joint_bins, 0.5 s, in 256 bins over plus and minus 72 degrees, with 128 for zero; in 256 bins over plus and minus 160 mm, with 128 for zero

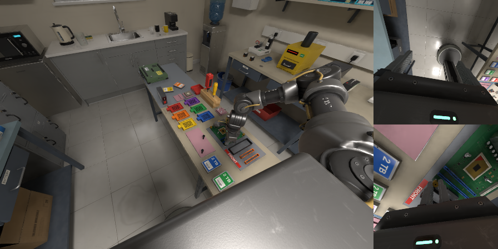R joints 87 59 -123 111 -57 -13 -100, 403 -412 56, 0 0 -100, 86 -51 0, 14. L joints -30 139 34 103 -73 38 136, 477 416 438, 0 0 -100, 0 -100 0, 110. Torso joints 873. Base. Camera 121 -30 704, 59 -25 -77, -39 -92 0

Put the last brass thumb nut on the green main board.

126 127 128 126 130 127 127 23 128 128 128 128 128 128 128 255 128 128 128 128
